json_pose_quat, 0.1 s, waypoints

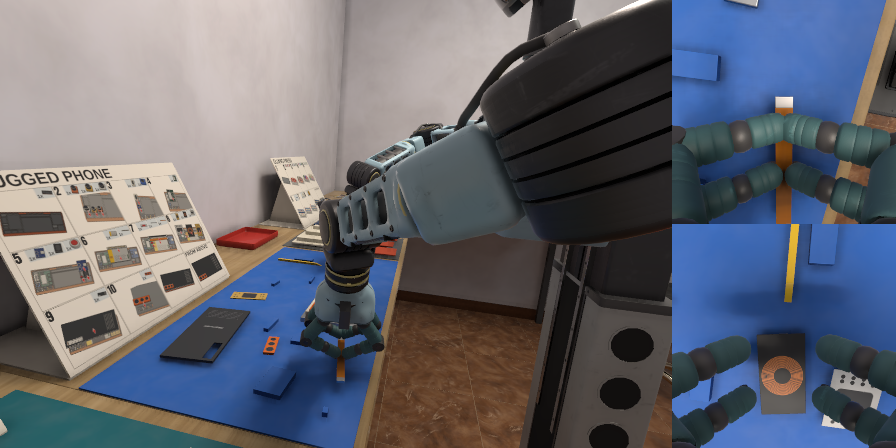R 427 -234 39, 26 3 -97, 11 -99 0, 35, tips 19 -26 110, 19 25 110, -19 26 110, -19 -26 110. L 323 201 19, 5 -28 -96, -98 -19 0, 0, tips 19 4 107, 19 -5 108, -19 -8 109, -19 9 110. Base. Camera 238 708 326, 20 -96 -21, -97 -21 6
{"right": {"position": [0.427, -0.234, 0.039], "rotation": [0.006, -0.990, -0.052, -0.132], "gripper": 0.035, "thumb": [0.019, -0.026, 0.110], "index": [0.019, 0.025, 0.110], "middle": [-0.019, 0.026, 0.110], "ring": [-0.019, -0.026, 0.110]}, "left": {"position": [0.323, 0.201, 0.019], "rotation": [0.093, 0.763, -0.630, 0.111], "gripper": 0.000, "thumb": [0.019, 0.004, 0.107], "index": [0.019, -0.005, 0.108], "middle": [-0.019, -0.008, 0.109], "ring": [-0.019, 0.009, 0.110]}, "base": [0.000, 0.000, 0.000]}

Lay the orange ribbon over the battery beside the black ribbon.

{"right": {"index": [0.019, 0.026, 0.110], "middle": [-0.019, 0.024, 0.111], "ring": [-0.019, -0.026, 0.111]}, "left": {"position": [0.323, 0.201, 0.027], "rotation": [0.094, 0.763, -0.630, 0.110], "thumb": [0.019, -0.007, 0.097], "index": [0.019, 0.012, 0.090], "middle": [-0.019, 0.010, 0.091], "ring": [-0.019, -0.010, 0.091]}, "base": [0.000, 0.000, 0.001]}
